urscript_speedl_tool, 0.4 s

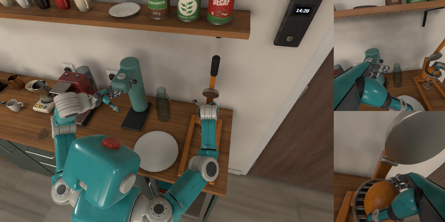R 145 692 572, -24 89 39, 75 -8 65, 54, tips 10 -4 82, 14 58 83, 3 61 83, -8 60 80, -18 53 72. L -189 471 437, 73 68 5, 5 2 -100, 63, tips 10 8 81, 14 -69 82, 3 -70 83, -8 -70 80, -19 -69 68. Camera 1749, -5 77 64, 100 6 0

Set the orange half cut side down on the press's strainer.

speedl(in_tool([-0.010, 0.008, 0.020, 0.01, 0.00, 0.02]), a=5) # right
rq_move(97) # right
set_thumb([0.000, 0.000, 0.000]) # right
set_index([0.000, 0.000, 0.000]) # right
set_middle([0.000, 0.000, 0.000]) # right
set_ring([0.000, 0.000, 0.000]) # right
set_little([0.000, 0.000, 0.000]) # right
speedl(in_tool([0.000, 0.001, 0.000, 0.00, 0.00, 0.00]), a=5) # left
rq_move(0) # left
set_thumb([0.000, 0.000, 0.000]) # left
set_index([0.000, 0.000, 0.000]) # left
set_middle([0.000, 0.000, 0.000]) # left
set_ring([0.000, 0.000, 0.000]) # left
set_little([0.000, 0.000, 0.000]) # left
